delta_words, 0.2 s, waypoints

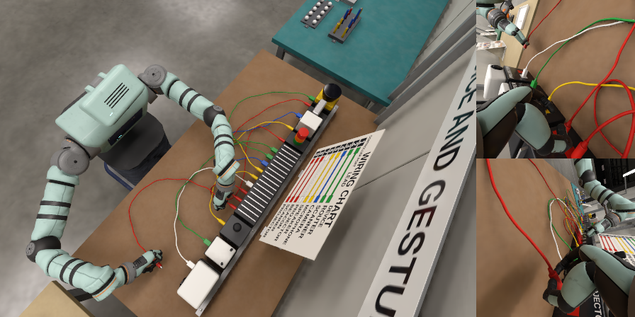R -229 977 -19, 36 91 -20, 60 -6 80, 2, tips 15 29 90, 15 49 91, 6 38 52. L 13 947 200, 40 92 -1, 56 -24 79, 14, tips 15 -21 90, 14 -58 91, 5 -37 57. Base. Camera 1025, 5 93 37, 100 -6 0

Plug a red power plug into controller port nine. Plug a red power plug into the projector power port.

R right 28 up 33 near 6 tipaway 3 tipright 3 close 2t501506498i501494497m500500500 L left 19 up 13 away 35 tipnear 1 ccw 1 tipleft 8 open 1t500500500i500499500m500501504 B500500500
